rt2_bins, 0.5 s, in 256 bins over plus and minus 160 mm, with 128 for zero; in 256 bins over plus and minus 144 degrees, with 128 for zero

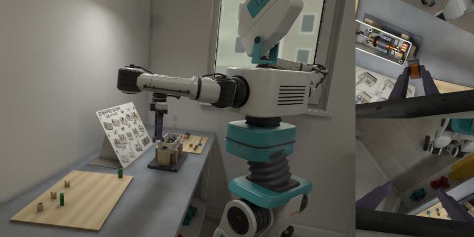R 319 -320 309, 0 0 -100, 0 100 0, 128. L 411 265 169, -1 0 -100, -95 32 1, 31. Base. Camera -560 860 486, 79 -57 -20, -58 -82 6

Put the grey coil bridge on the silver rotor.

0 128 128 128 128 128 128 0 167 55 134 128 128 104 255 128 128 128
